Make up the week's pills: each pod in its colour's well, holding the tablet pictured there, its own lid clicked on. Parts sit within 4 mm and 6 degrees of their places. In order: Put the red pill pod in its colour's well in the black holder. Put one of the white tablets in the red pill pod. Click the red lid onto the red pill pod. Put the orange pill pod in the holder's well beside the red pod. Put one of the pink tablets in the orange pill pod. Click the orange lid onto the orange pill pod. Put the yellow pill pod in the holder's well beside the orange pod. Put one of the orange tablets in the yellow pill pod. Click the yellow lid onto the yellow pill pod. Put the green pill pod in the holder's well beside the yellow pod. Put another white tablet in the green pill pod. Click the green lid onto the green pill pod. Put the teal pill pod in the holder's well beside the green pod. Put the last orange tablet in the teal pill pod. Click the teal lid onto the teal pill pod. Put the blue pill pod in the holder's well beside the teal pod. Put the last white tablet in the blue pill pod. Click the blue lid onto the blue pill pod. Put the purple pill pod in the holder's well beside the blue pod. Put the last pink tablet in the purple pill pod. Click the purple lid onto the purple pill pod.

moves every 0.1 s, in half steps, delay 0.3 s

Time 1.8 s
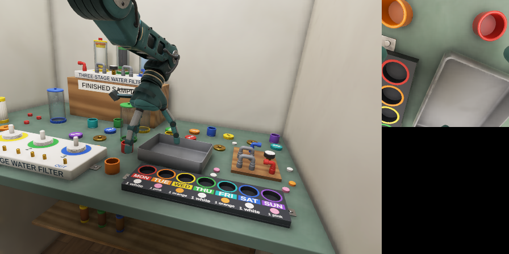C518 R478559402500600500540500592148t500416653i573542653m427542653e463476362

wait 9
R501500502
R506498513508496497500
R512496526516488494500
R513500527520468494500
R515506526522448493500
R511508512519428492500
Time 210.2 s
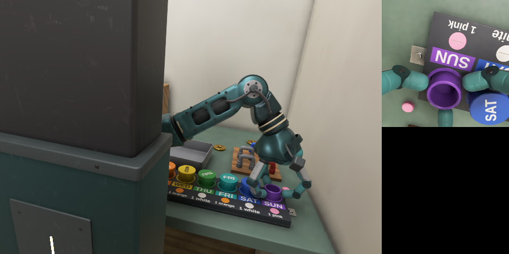C518 R558570365508600497413508548043t500470637i526515636m475515636e479543370

R559502549506558508500t500503500i495497500m504498500
R549532542504550507500t500499499i498499499m502499499
R533550528503536505500t500504497i492496495m508496496
R514546514502518503500t500499499i498499499m501499499
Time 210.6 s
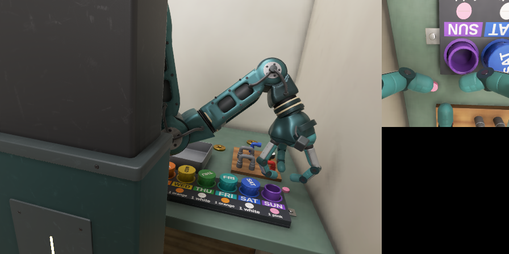C518 R567563372503600499430503571032t500476637i522512637m479512636e495541373

R505532504500506500500t500504498i493496497m506497497
R500516500t500500501i503502502m497501502
R500506500502500499500t500500502
Rt500499502
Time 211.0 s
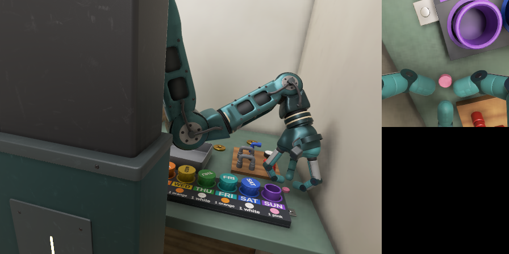C518 R573572378499600500447499585024t500478635i516509634m483510634e505539377

R500500500500500500500
hold
R499504498
R499510498
R500514500
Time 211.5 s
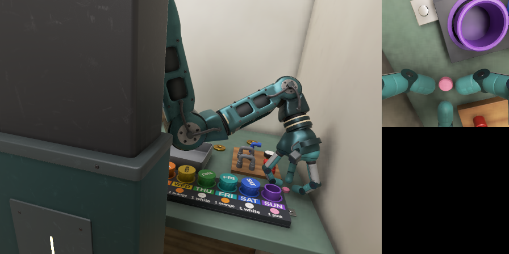C518 R573573378500600501448499585027t500478636i519511636m481511636e504539376

R500514500t500504500i498499501m502499501
R500510500t500506500i496498501m504498501
R500506500m504498500
Rt500504500i495497500m505497500
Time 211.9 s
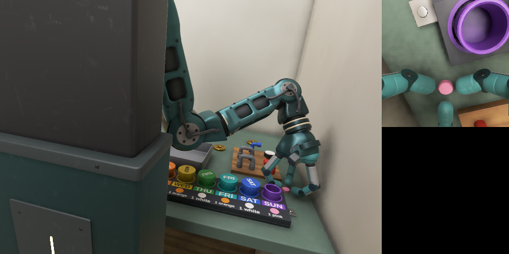C518 R573575377499600500448499585027t500478637i519511636m481511636e504539376

Rt500504500i495497500m505497500
Rt500504500i495497500m505497500
Rt500499500i499499499m501499499
R500498500t500501498i496498496m504498496
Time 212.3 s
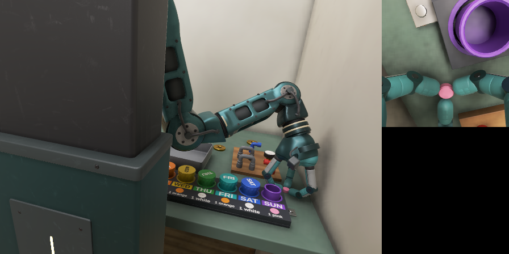C518 R573577378500600500448499585017t500484637i515509637m485509637e503539376

R500496500t500502497i495497495m505497495
R500486500t500504498i495497497m505497497
R497470499500498500500t500504498
R491448494500492500500t500505497i495497497
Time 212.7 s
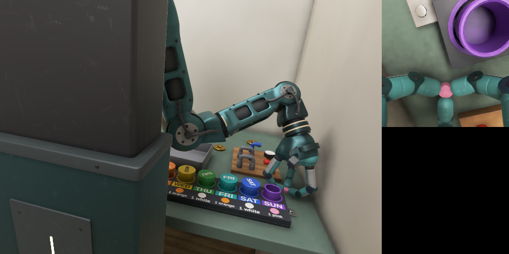C518 R573576378500600500448499585013t500485637i513507637m487507636e503539376

R483434485500484500500i494496496m506496496
R471438474500468500500t500506496
R458454466500456500500i493495495m507495495
R450480457500448500500
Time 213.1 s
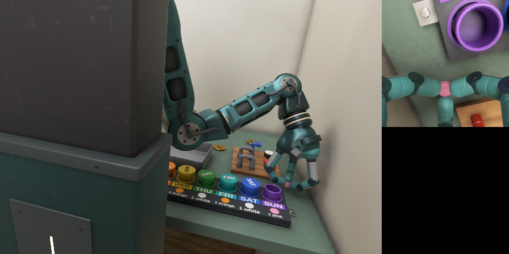C518 R572570377500600500445499584012t500485637i513507636m488507636e504539376

R450506457500448500500t500507495i492495494m508495494
R462526468500462500500
R479536483498480501500
R493534493498492501500
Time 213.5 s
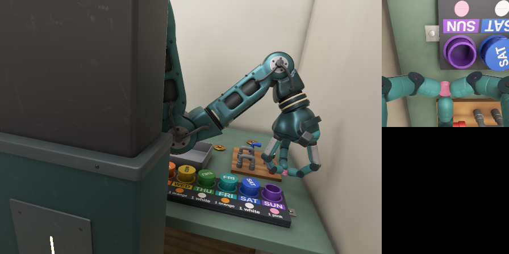C518 R564560370500600501423500564012t500485637i513507636m488507636e498541373

R499526498
R500514500
hold
hold
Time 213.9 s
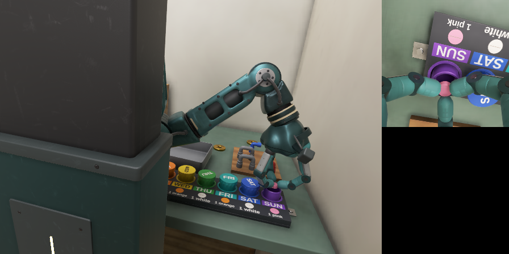C518 R559567365499600500412500548012t500485637i513507636m488507636e487542370

Rt500504498i496497498m504497498
Rt500500499i499500500m501500500
Rt500499500i501500500m499500500
Rt500498500i502501500m498501500
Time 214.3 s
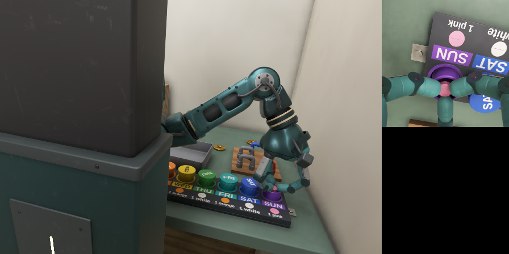C518 R559568365500600500412500548012t500485636i513507636m488507636e486543370

Rt500497500i503502500m497502500
Rt500496500i504502500m496502500
Rt500493501i506504501m493504501
Rt500494501i506504501m493504501
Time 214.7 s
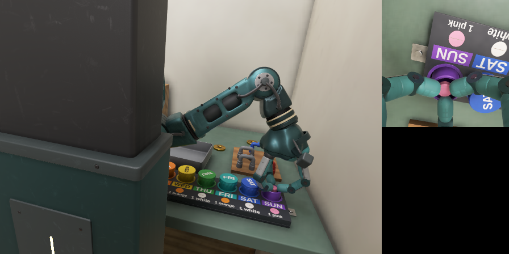C518 R559568365500600500412500548013t500485636i513507636m488507636e486543370

Rt500495501
Rt500496501i504502501m496502501
hold
Rt500500501i501500501m499500501
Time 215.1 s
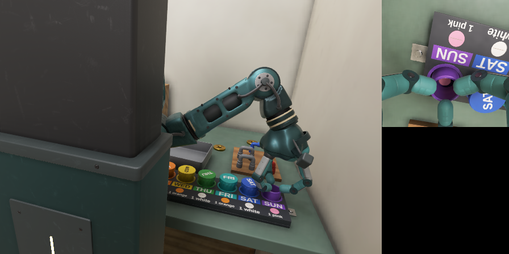C518 R559568365500600500412500548025t500479636i518510636m482510636e486543370

R499496503t500504499i497498499m502499499
R500486507t500506498i495497498m505497498
R501476512m505497497
R500470514t500504499i496498498m505497498
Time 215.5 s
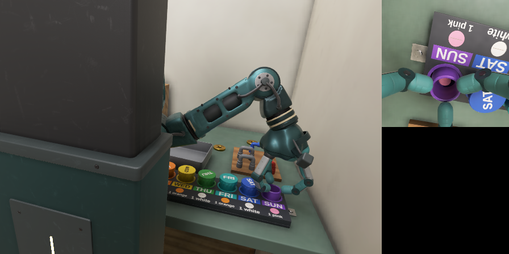C518 R559568365500600500412500548031t500475637i520512636m479512636e486543370

R502472513t500498502i502501502m498501502
R501480509
R499490506t500497501
R499496503
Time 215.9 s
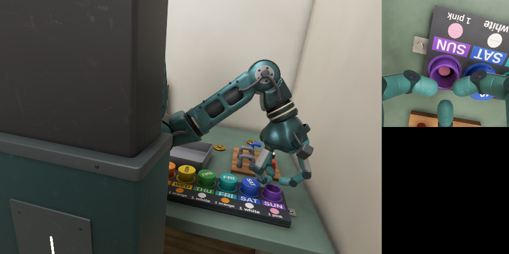C518 R558564367500600500412500548020t500481635i515509634m484509634e488542371

R500498500
hold
hold
R495490511499494503500t500495500i505503500m496503500
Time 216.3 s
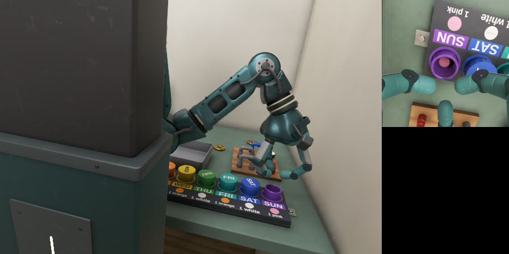C518 R558561369500600500412500548025t500479636i518510636m482511637e490542371

R487480523498486504500t500489500i510506500m491505500
R471478546494472506500t500489501i510506501m490506501
R453482567492460510500m493504501
R438488587491448511500t500497501
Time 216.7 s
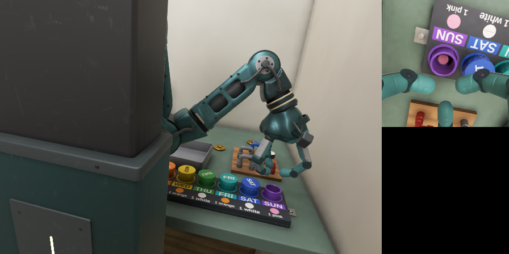C518 R558559370498600499411499545031t500476636i520512637m480512637e491542371

R430492600489440509500
R428492608489436505500
R431492609489438502500
R431492609494440499500
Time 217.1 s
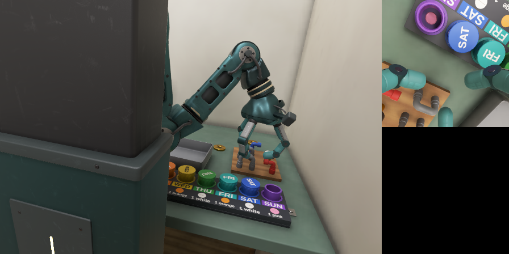C518 R547556385494599491401495515050t500467637i528516637m472516637e489542373

R431488609499444496500
R427484606503448493500
R422480603506452494500
R417478596508454494500
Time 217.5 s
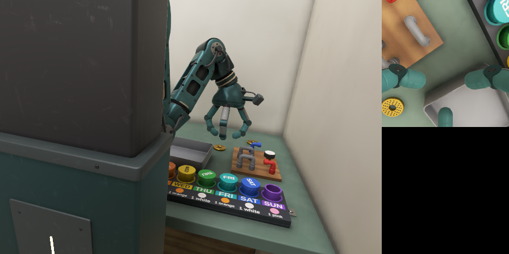C518 R532554408501598482405495470050t500466638i529517637m471517637e485542376

R413474589511456495500
R406474582512458497500
R400474574513462498500
R392474565512462499500
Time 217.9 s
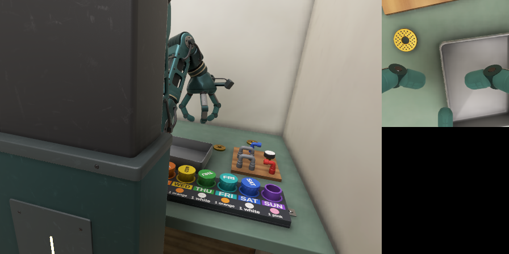C518 R515549430512598488422502438050t500466638i529517637m471517637e484542382

R388474555513464501500
R383476544512464504500
R379476535511466505500
R377480524509468506500
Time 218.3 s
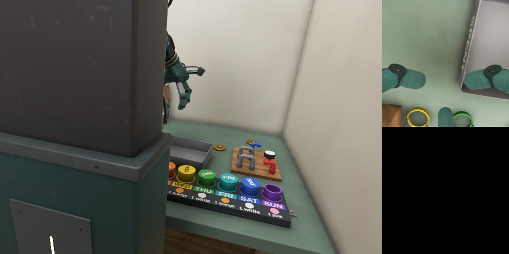C518 R492544445517599500443510418050t500466638i529517637m471517637e479541389

R374482517507468507500
R374486505506468508500
R374490495503470508500
R374496488498472508500
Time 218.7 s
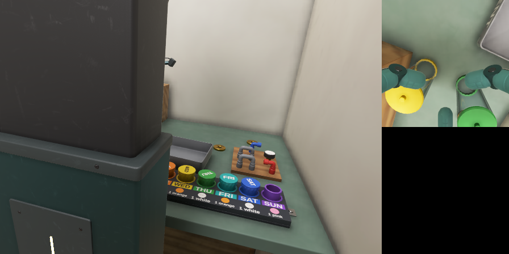C518 R466539451513599511465515407050t500466638i529517637m471517637e470539394

R374502481497474509500
R379512473494476509500
R382526468491478508500
R397548465489482505500
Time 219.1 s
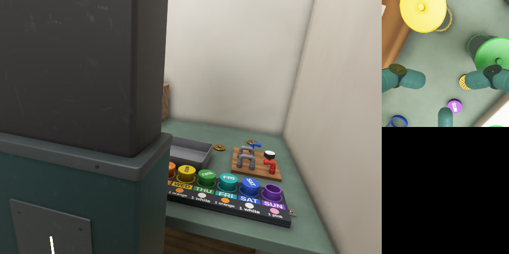C518 R439537450505599514486514402050t500466638i529517637m471517637e460536395

R416570467489488502500
R441592469491492501500
R465604473491496501500
R488598479491498501500
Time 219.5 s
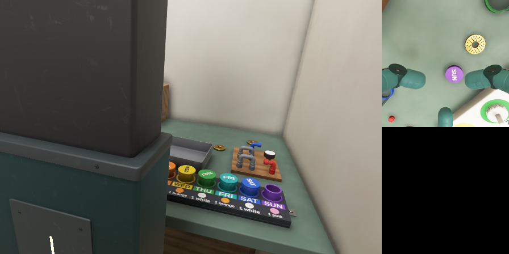C518 R415545442500600507500507400050t500466638i529517637m471517637e452535392

R501580483494500502500
R504558488
R504540492498500501500
R505520497
